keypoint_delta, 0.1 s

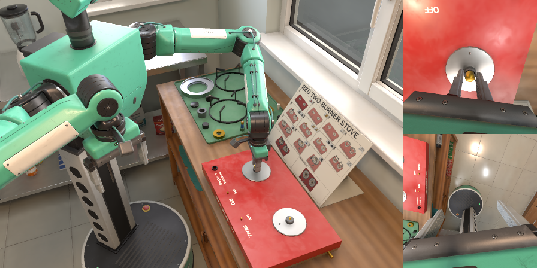R -214 573 549, 0 100 1, -73 0 -69, 110. L 154 955 923, 1 100 0, -14 0 99, 25. Base. Camera 1055, -4 65 76, 100 6 0

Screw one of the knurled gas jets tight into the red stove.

R500500500 L500501500482500493519500507
